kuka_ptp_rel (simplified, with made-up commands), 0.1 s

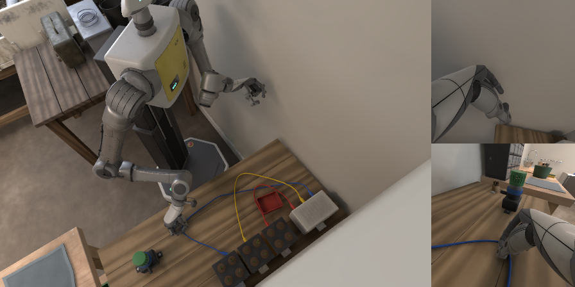R joints -28 25 -12 117 -25 -97 145, 270 -516 855, 36 -24 -90, -55 -83 0, 0, tips 19 44 124, 20 57 125, 7 48 68, -11 46 61. L joints 12 1 -59 129 -58 -111 118, 465 56 1145, 77 -28 -57, -34 -94 0, 13, tips 16 -30 122, 18 -71 123, 7 -47 80, -11 -43 71. Torso joints 882. Base. Camera 580 -657 2023, -23 45 -86, 94 32 -9

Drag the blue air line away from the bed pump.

R: PTP_REL {A1 0.05, A2 -1.01, A3 -0.39, A4 -0.04, A5 -1.42, A6 -0.74, A7 0.92}
L: PTP_REL {A1 -0.02, A2 0.03, A3 0.02, A4 0.05, A5 0.02, A6 0.01, A7 -0.01}
L: GRIP(12.7)
